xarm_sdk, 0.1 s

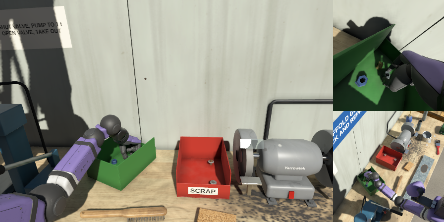R 712 -147 18, -5 2 -100, 94 -33 -5, 1, tips 15 33 122, 15 64 122, 7 33 70, -8 29 64, -17 31 57. Camera -98 -435 570, 92 12 -37, 12 -99 -5
arm.set_servo_cartesian([712.1, -147.0, 17.6, -177.2, 0.0, 70.9])
arm.set_gripper_position(7)
arm.move_thumb(15.4, 32.8, 122.0)
arm.move_index(15.5, 64.1, 122.4)
arm.move_middle(7.1, 32.9, 70.2)
arm.move_ring(-7.5, 28.9, 63.8)
arm.move_little(-17.2, 30.8, 56.6)

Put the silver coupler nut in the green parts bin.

arm.set_servo_cartesian([711.9, -147.0, 16.8, -177.2, 0.0, 70.9])
arm.set_gripper_position(20)
arm.move_thumb(15.4, 30.8, 122.0)
arm.move_index(15.5, 65.1, 122.4)
arm.move_ring(-7.5, 28.9, 64.9)
arm.move_little(-16.7, 30.9, 57.3)
